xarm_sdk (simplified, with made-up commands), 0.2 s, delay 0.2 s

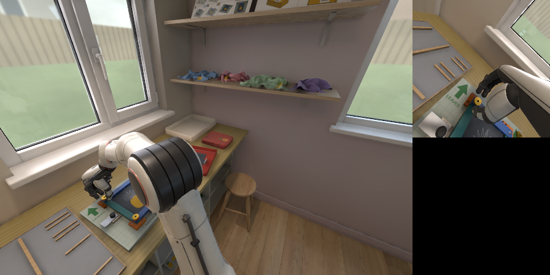R 698 97 867, 0 -1 -100, 88 48 0, 37, tips 22 37 177, 34 96 178, 9 96 178, -14 57 94, -30 55 85. Base. Camera 8 95 1452, 64 -59 -49, -68 -73 0
arm.set_servo_cartesian([698.4, 96.8, 866.5, -179.9, 0.7, 118.7])
arm.set_gripper_position(233)
arm.move_thumb(21.5, 37.1, 177.0)
arm.move_index(34.0, 95.5, 177.7)
arm.move_middle(9.1, 96.1, 178.0)
arm.move_ring(-13.7, 56.6, 93.8)
arm.move_little(-30.1, 55.3, 84.5)
base.move(0.0, 0.0, 0.0)

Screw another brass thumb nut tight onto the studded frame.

arm.set_servo_cartesian([699.2, 96.3, 866.5, -180.1, 0.2, 144.6])
arm.move_thumb(21.6, 37.1, 177.0)
arm.move_middle(9.1, 96.2, 178.0)
arm.move_ring(-13.6, 56.3, 93.3)
arm.move_little(-29.8, 55.3, 84.4)
base.move(-0.1, 0.1, 0.0)
